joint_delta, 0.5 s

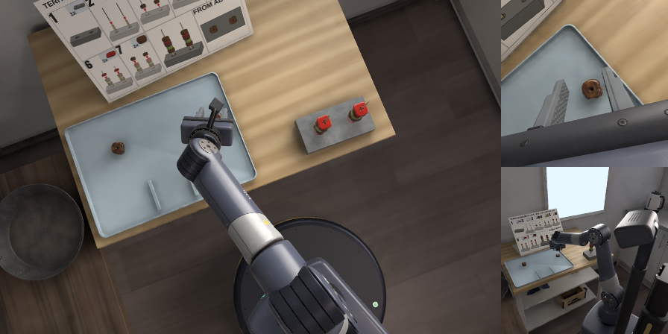R joints 4 28 81 -35 45 60, 612 -126 896, 44 -43 -78, -70 -71 0, 44. Torso joints 320. Base. Camera 360 -41 1869, 10 -7 -99, -66 -75 -1

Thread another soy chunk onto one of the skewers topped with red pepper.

R499521530468459545500 B500500500
